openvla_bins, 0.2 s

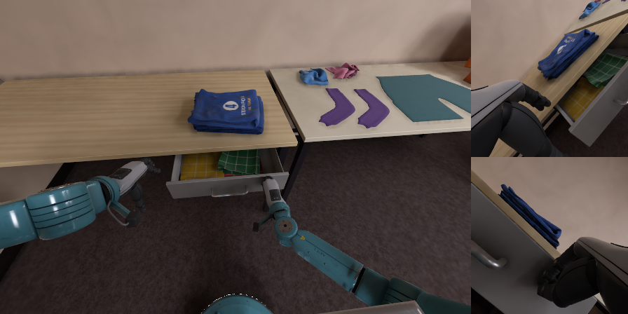R 116 113 721, -7 -3 100, -7 -100 -3, 0, tips 15 40 124, 21 50 126, 5 47 124. L -238 84 495, 1 49 87, -8 87 -49, 96, tips 15 12 123, 21 -101 126, 4 -106 126. Base. Head -6 49. Camera 1330, 0 -66 -75

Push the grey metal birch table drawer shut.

127 117 137 128 128 128 0 128 128 128 128 128 128 128 128 128 128 128 128 128 128 128 255 128 128 128 128 128 128 128 128 128 128 128 128 128 128
